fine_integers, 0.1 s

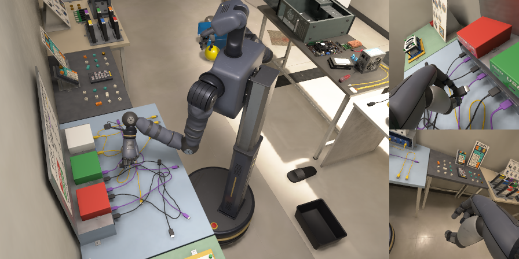R 366 -397 295, -9 18 -98, 90 43 0, 16, tips 15 25 125, 15 69 126, 7 43 74, -10 40 66, -22 39 60. L 334 463 141, 17 16 -97, 71 -70 1, 5, tips 15 -35 124, 15 -63 126, 7 -45 63, -10 -43 56, -22 -42 50. Base. Camera -358 1142 1423, 30 -60 -74, -87 -49 5
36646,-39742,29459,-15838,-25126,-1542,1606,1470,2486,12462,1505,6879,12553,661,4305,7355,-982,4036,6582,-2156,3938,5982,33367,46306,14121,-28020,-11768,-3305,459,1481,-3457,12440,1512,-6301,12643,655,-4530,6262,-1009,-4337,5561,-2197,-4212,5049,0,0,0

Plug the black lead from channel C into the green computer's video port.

36673,-39767,29432,-15834,-25120,-1548,1550,1484,2537,12417,1493,6896,12552,656,4316,7378,-985,4043,6568,-2132,3917,5926,33727,46582,14006,-27902,-11827,-3209,0,1821,-6069,11343,2040,-3409,11450,650,-4539,6214,-1022,-4363,5548,-2126,-4127,5089,26,2,-1
